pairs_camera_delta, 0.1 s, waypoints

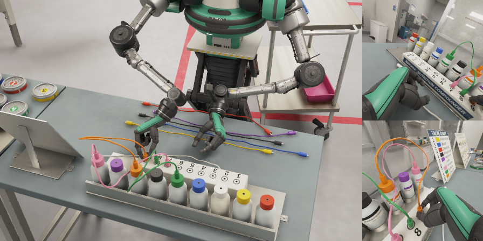R -118 116 1424, 0 100 1, -100 0 -1, 1, tips 17 36 124, 16 59 125, 7 45 63, -10 43 56, -22 42 51. L 63 92 1468, -69 72 -5, -57 -51 64, 14, tips 15 -26 124, 15 -68 126, 6 -43 74, -10 -40 66, -21 -39 60. Base. Camera 1072, -3 -77 -64

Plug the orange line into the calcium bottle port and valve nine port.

R: position x=+0 y=-2 z=-2 rotation rx=+0.6 ry=+0.1 rz=-0.3 grip=-1 thumb thumb_x=+1 thumb_y=+26 thumb_z=-12 index index_x=+5 index_y=-29 index_z=-14 middle middle_x=+0 middle_y=+0 middle_z=+0 ring ring_x=+0 ring_y=+0 ring_z=+0 little little_x=+0 little_y=+0 little_z=+0 | L: position x=-1 y=+1 z=-1 rotation rx=+0.1 ry=+0.0 rz=+0.0 grip=+1 thumb thumb_x=+0 thumb_y=+1 thumb_z=-1 index index_x=-1 index_y=+1 index_z=-1 middle middle_x=+0 middle_y=+0 middle_z=-1 ring ring_x=+0 ring_y=+0 ring_z=+0 little little_x=+0 little_y=-1 little_z=-2 | base forward=+0 left=+0 turn_left=+0.0
